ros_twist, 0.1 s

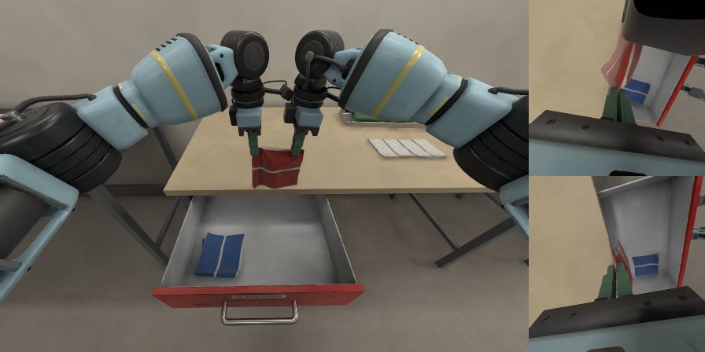R 591 -82 1025, 0 9 -100, -100 -1 0, 5. L 592 27 1024, 1 -5 -100, -100 0 -1, 3. Base. Head 0 43. Camera 205 1 1290, 73 0 -68, 0 -100 0

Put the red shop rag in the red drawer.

right_twist: {linear: {x: 0.000, y: 0.000, z: 0.000}, angular: {x: 0.00, y: 0.00, z: 0.00}}
right_gripper: {position: 0.007}
left_twist: {linear: {x: 0.000, y: 0.000, z: 0.000}, angular: {x: 0.00, y: 0.00, z: 0.00}}
left_gripper: {position: 0.000}
cmd_vel: {linear: {x: -0.074, y: 0.084}, angular: {z: 0.00}}
head: {pan: 0.00, tilt: 0.00}
